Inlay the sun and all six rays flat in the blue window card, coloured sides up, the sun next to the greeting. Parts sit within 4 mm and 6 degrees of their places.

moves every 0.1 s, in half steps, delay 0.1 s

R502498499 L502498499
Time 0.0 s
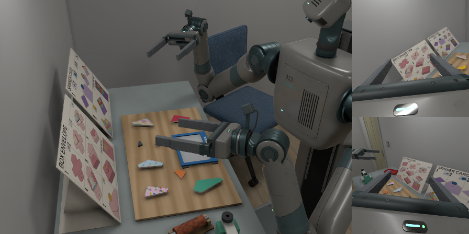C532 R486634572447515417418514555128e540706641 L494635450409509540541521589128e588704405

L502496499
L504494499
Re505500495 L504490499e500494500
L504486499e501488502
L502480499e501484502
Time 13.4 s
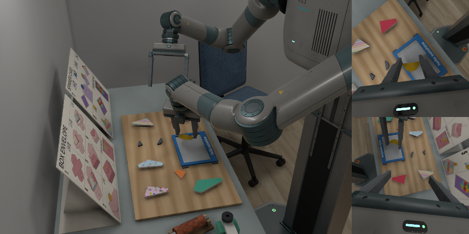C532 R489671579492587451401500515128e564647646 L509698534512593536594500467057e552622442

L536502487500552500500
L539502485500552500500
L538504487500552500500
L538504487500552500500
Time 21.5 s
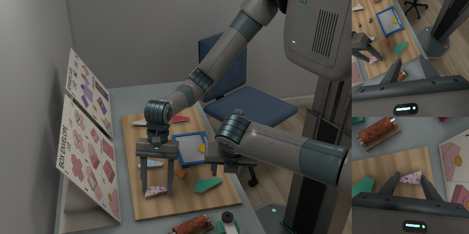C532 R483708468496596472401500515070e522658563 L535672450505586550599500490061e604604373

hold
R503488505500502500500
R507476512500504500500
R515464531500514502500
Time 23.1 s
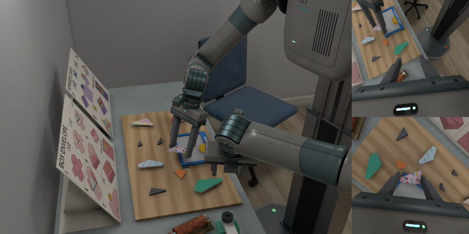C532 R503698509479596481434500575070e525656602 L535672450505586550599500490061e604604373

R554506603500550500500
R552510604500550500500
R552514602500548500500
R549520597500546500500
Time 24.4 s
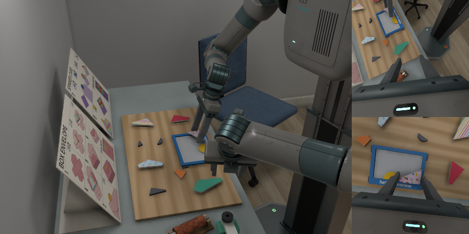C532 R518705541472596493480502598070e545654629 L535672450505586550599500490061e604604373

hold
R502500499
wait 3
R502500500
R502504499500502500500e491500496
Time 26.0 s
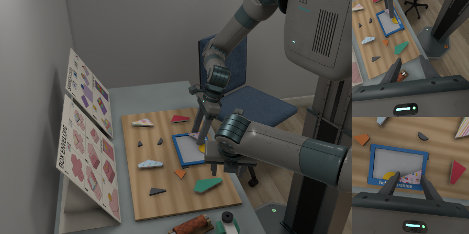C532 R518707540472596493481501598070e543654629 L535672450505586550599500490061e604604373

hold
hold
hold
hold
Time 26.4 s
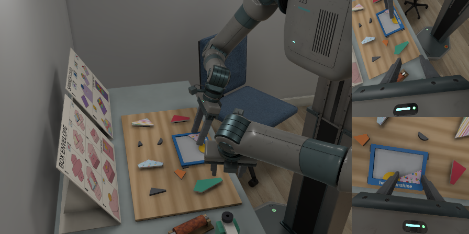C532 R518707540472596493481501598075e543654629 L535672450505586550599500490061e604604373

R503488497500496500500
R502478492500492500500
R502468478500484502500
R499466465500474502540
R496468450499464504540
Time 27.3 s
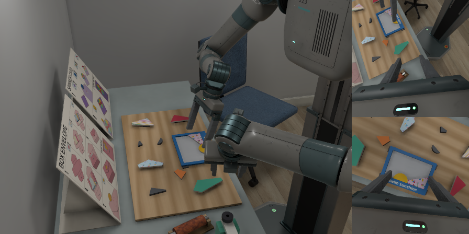C532 R518700530473595486456501590122e536653623 L535672450505586550599500490061e604604373

R514486446497450503500
R512490445497450503500
R513492443497452503500
R511494443495452503500
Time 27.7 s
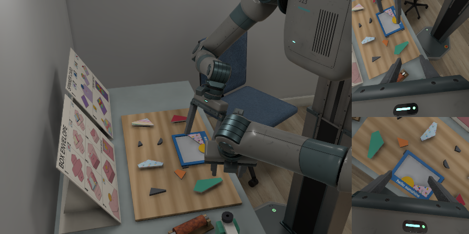C532 R520697521476594478433500574122e531652619 L535672450505586550599500490061e604604373

R511494443495452503500
R509494442495450503500e459482475
R509496442495450503500
R509498442496450501500
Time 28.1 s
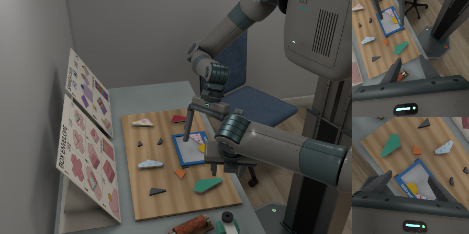C532 R521697512481594470415500553122e525651614 L535672450505586550599500490061e604604373

R509498442496450501500
R509498442496452501500
R509500442494452500500
R508502444494452500500
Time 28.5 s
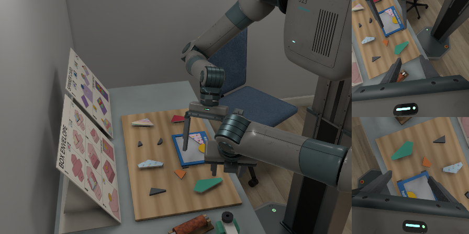C532 R522697502490593464404500528122e519649609 L535672450505586550599500490061e604604373

R508502444494450500500
R508502444494450500500
R510504445496450499500
R510506445496452499500
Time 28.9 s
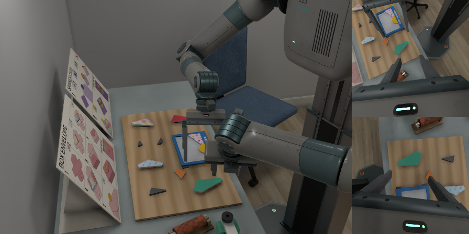C532 R524697493500592460400500500122e514647604 L535672450505586550599500490061e604604373

R508506446496452499500
R508508446494452499500
R507512448494452499500
R509516451494454499500
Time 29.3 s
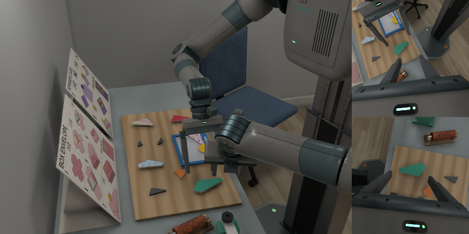C532 R525699484512591460404500473122e509645595 L535672450505586550599500490061e604604373

R507518456496460499500
R507520467496470499500
R505520479498480500500
R503514488498488500500
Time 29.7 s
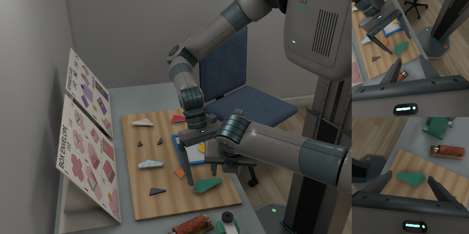C532 R526702476522590462413500451122e506644587 L535672450505586550599500490061e604604373

hold
hold
hold
hold
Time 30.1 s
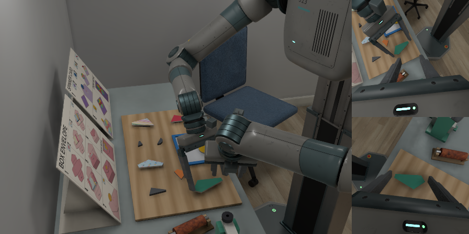C532 R526704475524589462415500447122e506644585 L535672450505586550599500490061e604604373

R501506502
R499514504
R499518504
R500516502
R501510502
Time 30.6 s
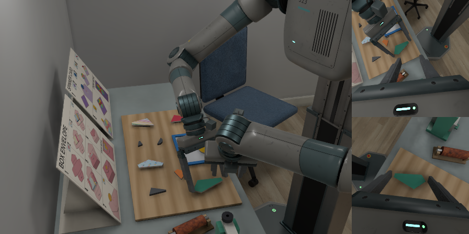C532 R526706475524589462415500447122e506644586 L535672450505586550599500490061e604604373

R502506500
hold
hold
hold
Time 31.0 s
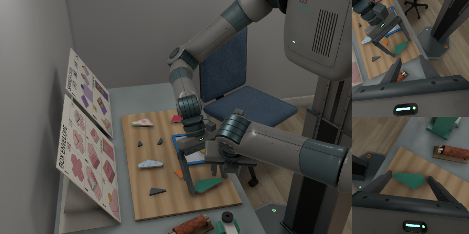C532 R526707475524589462415500447122e507645586 L535672450505586550599500490061e604604373

R501498502500500500489
hold
hold
hold
hold
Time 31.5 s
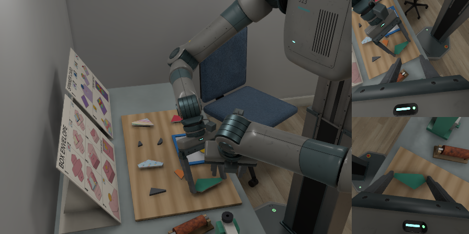C532 R526707475524589462415500447111e507645586 L535672450505586550599500490061e604604373

hold
R501488504500502500500
R499478510500504500500
R495464528500514500500
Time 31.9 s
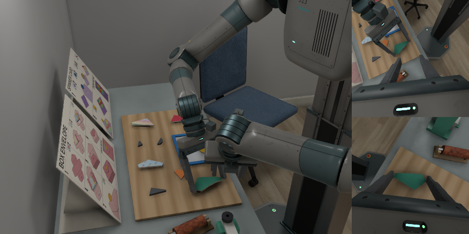C532 R526707475524589462415500447111e507645586 L535672450505586550599500490061e604604373

R489456549500524500500
R484458570500534500500
R479464588500542500500
R476474595500546500500
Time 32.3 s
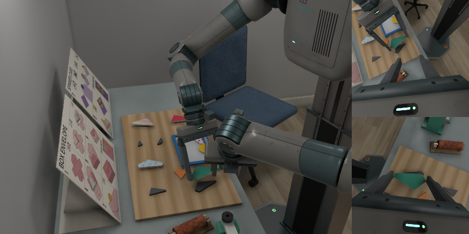C532 R524700483519589459409500459111e507643594 L535672450505586550599500490061e604604373

R475480597500548500500
R475486597500548500500
R475490597500548500500
R475496599500548500500e534470600
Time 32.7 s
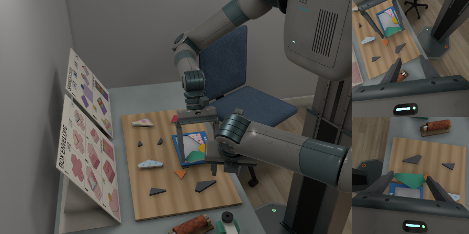C532 R519697498507589456401501485111e511640611 L535672450505586550599500490061e604604373

R475500599500546500500
R474502601500546500500
R477504599500548500500
R477508599502548500500
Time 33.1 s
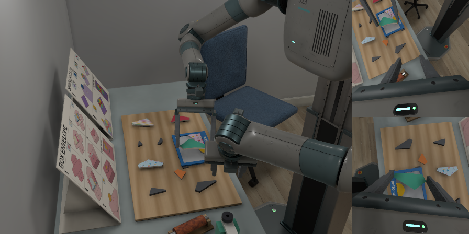C532 R515697514496589455401501512111e517635628 L535672450505586550599500490061e604605373

R477514597501548502500
R478520593501544502500
R481524582500538502500
R486526561500528500500
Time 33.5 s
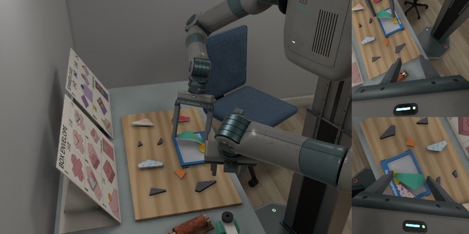C532 R511700530484589458407500537111e525629641 L535672450505586550599500490061e604605373

R490524539500518500500
R495518521500510500500
hold
hold
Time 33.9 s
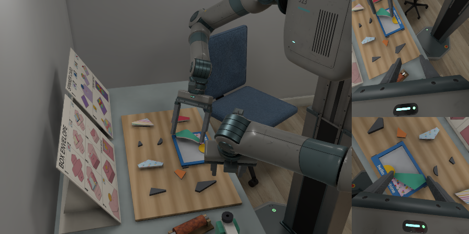C532 R509704536480589460411501547111e529627646 L535672450505586550599500490061e604605373

hold
hold
R504502499
R505506497
R505508497
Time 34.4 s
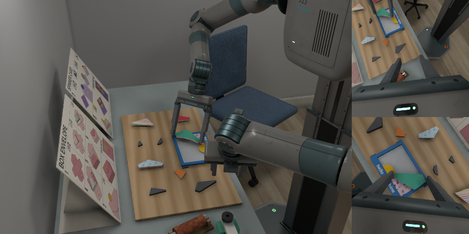C532 R509704537480589460412501547111e529627647 L535672450505586550599500490061e604605373

R504508499
hold
R502504500
hold
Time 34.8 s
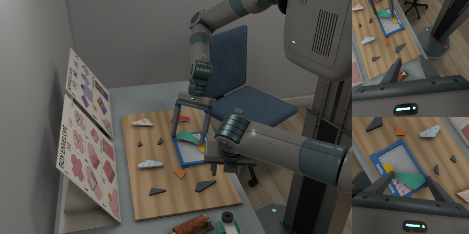C532 R509706536480589460412501547111e530628646 L535672450505586550599500490061e604605373

R502500500500500500505
hold
hold
hold
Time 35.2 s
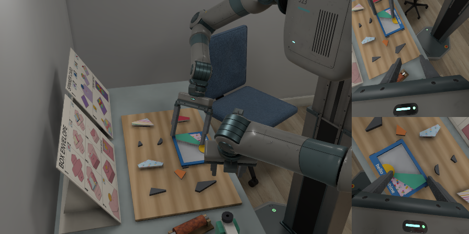C532 R509706536480589460412501547116e530628646 L535672450505586550599500490061e604605373

hold
hold
R500488498
R500478492
R497462472e479506478
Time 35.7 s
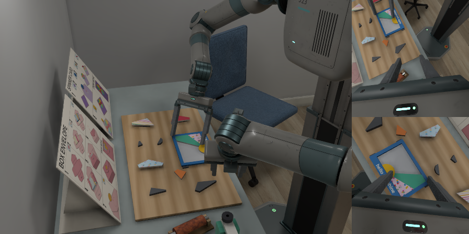C532 R509705536480589460412501547116e530628646 L535672450505586550599500490061e604605373

R493454449500498502460e472522458
R486456418500498502460e463546428
R482464392500496500460
R480478377500496500471
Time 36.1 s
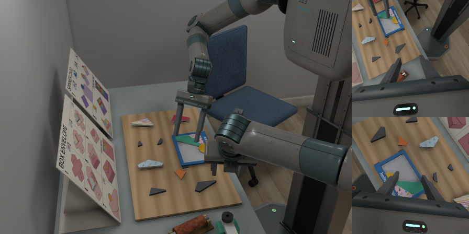C532 R507699528479589460411500546076e526630641 L535672450505586550599500490061e604604373

R478490370500496500500
R478504370501496502500
R477516372501496502500
R480526383500496502500
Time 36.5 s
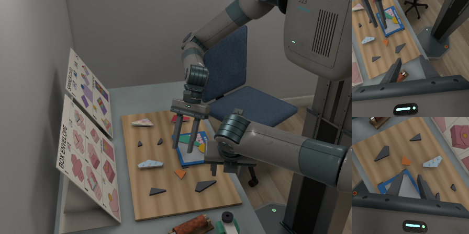C532 R503698507480589460410500544047e520643622 L535672450505586550599500490061e604605373

R484532403500496502500
R490534433
R494530459
hold
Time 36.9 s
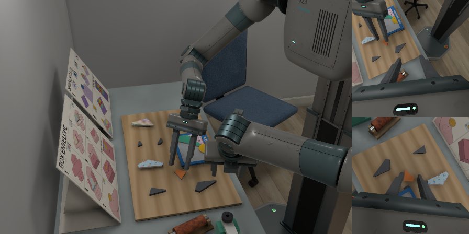C532 R501703492480589460409499542047e519650605 L535672450505586550599500490061e604604373

hold
hold
R502500500
hold
hold
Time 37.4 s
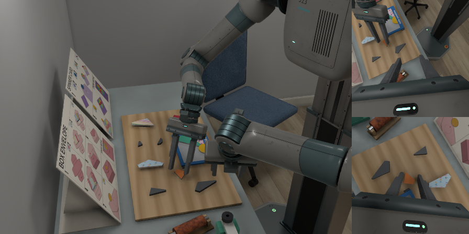C532 R500705490480589459409499542047e519652602 L535672450505586550599500490061e604604373

R501506502
R501514502500500498500
R501518502
R501516502
R501512502
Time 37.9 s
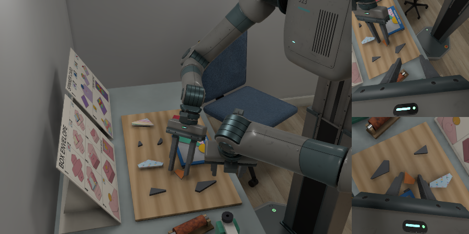C532 R500707490481589459409500542047e520652602 L535672450505586550599500490061e604604373

hold
hold
hold
R500498500500500500490
